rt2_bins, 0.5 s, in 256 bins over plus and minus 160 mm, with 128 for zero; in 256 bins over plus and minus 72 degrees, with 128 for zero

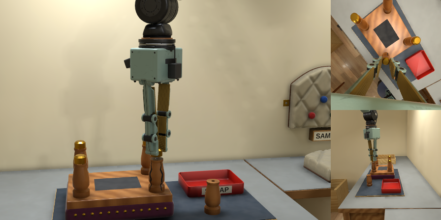R 728 -396 995, 0 0 -100, -66 -75 0, 29. Base. Camera 896 626 1268, -18 -97 -18, -98 18 1

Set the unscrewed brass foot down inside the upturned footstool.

0 154 109 130 128 128 127 255 128 128 128
